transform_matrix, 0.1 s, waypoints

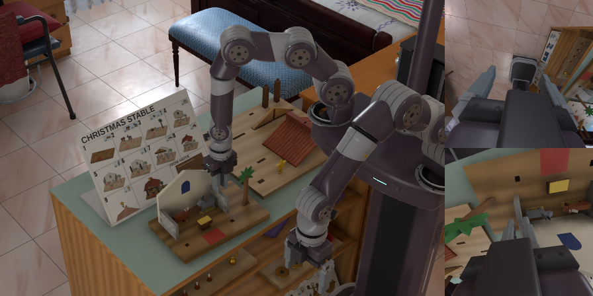R 315 -386 109, 1 0 -100, 100 -7 1, 19. L 510 144 293, 0 0 -100, 0 -100 0, 94. Base. Camera 1380 829 1523, -52 -59 -62, -75 66 0
right matrix: 0.071 0.997 0.009 0.315 0.997 -0.071 -0.001 -0.386 -0.001 0.009 -1.000 0.109; gripper: 0.019
left matrix: 1.000 0.000 -0.002 0.510 0.000 -1.000 0.001 0.144 -0.002 -0.001 -1.000 0.293; gripper: 0.094
base: 0.000 0.000 0.000

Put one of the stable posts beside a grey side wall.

right matrix: 0.166 0.986 0.003 0.273 0.986 -0.166 -0.004 -0.403 -0.004 0.004 -1.000 0.159
left matrix: 1.000 0.000 0.000 0.509 0.000 -1.000 0.000 0.144 0.000 0.000 -1.000 0.294
